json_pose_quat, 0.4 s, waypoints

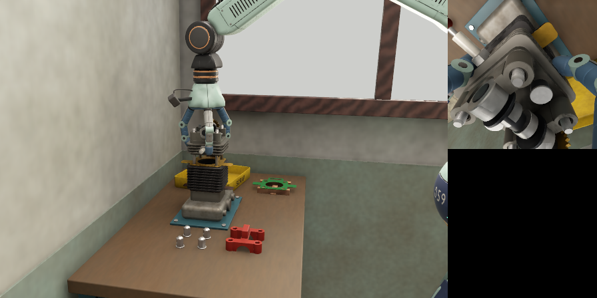R 587 -175 177, -1 0 -100, 17 -99 0, 80, tips 0 -52 146, 38 18 146, -42 25 147. Base. Camera 520 792 411, 2 -97 -25, -100 -3 1
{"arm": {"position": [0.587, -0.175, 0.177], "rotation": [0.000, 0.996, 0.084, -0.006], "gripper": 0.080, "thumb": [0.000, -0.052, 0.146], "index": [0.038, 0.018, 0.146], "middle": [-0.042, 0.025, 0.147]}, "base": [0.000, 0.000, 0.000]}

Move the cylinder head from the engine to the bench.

{"arm": {"position": [0.587, -0.175, 0.210], "rotation": [0.000, 0.996, 0.086, -0.006], "gripper": 0.066, "thumb": [0.000, -0.015, 0.137], "index": [-0.006, -0.004, 0.124], "middle": [0.002, -0.001, 0.127]}}
